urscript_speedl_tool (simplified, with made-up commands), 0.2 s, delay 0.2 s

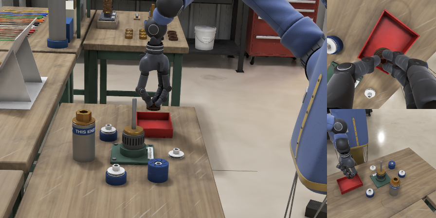R -9 633 1844, 0 100 0, 85 0 53, 3, tips 0 -14 176, 15 11 178, -15 13 178. Camera 750, 2 34 94, 100 -5 0

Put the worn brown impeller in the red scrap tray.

speedl(in_tool([0.004, 0.003, 0.125, 0.00, 0.00, 0.00]), a=5)
rq_move(255)
set_thumb([0.000, 0.010, -0.010])
set_index([0.000, -0.019, -0.010])
set_middle([0.000, -0.015, -0.005])
